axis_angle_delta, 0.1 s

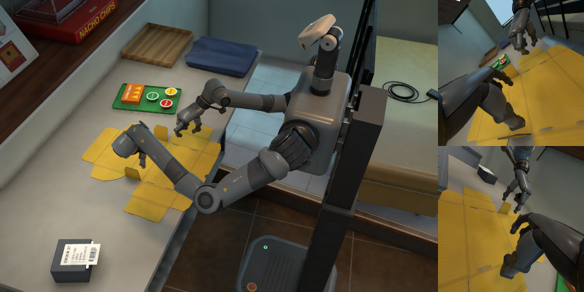R 535 -44 978, 12 16 -98, 66 72 20, 31, tips 17 14 108, 27 79 110, 6 44 75, -13 40 67. L 627 131 986, 0 -15 -99, -21 97 -14, 52, tips 17 0 123, 28 -93 125, 6 -44 75, -13 -40 67. Base. Camera -20 1153 2205, 23 -67 -70, -94 -35 2

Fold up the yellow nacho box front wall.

right position: -4.6 1.7 -0.7; rotation: 0.09 0.12 -0.99 11.6; thumb: 0.0 0.0 0.0; index: 0.0 0.0 0.0; middle: 0.0 0.0 -0.1; ring: 0.0 0.0 -0.1
left position: -1.7 -4.8 -0.3; rotation: 0.40 0.77 -0.50 10.1; gripper: 5.3; thumb: 0.0 0.1 0.0; index: 0.0 -0.1 0.0; middle: 0.0 0.0 -0.1; ring: 0.0 0.0 -0.1
base: 0.0 0.0 0.0
